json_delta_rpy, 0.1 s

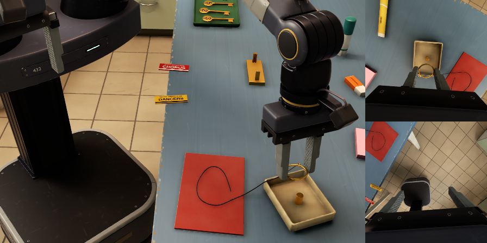R 454 -201 1034, 0 0 -100, 0 -100 0, 110. L 723 115 860, 16 -7 -98, -37 -93 0, 39. Camera 981 -347 1396, -57 48 -66, 64 77 1

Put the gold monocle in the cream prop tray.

{"left": {"position": {"x": 0.4, "y": -0.2, "z": -3.8}, "grip": 0.34}}
